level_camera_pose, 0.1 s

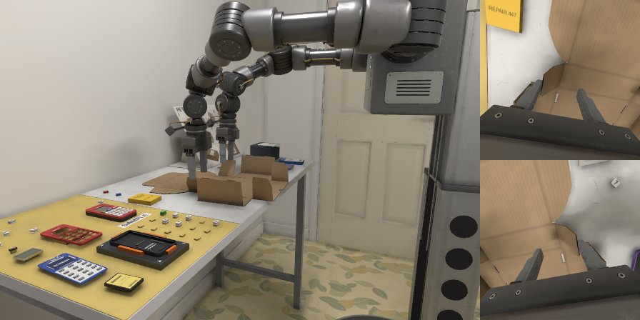R -51 236 1200, -2 100 -5, 35 5 94, 67. L -133 236 977, 1 100 5, 34 -5 94, 67. Base. Camera 308, 0 20 98, 100 0 0
R487559550498600495535505594067 L467559494501600505534495594067 B500500500

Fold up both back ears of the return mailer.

R485557544496599489534511593056 L469557500504599510534489593056
